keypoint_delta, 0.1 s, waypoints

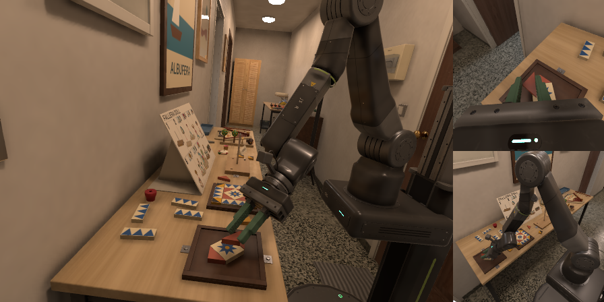R 52 303 417, -61 62 -49, -63 0 78, 26. Camera 389, 3 29 96, 100 -9 0

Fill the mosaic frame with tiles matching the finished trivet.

R511536501490502517522503476
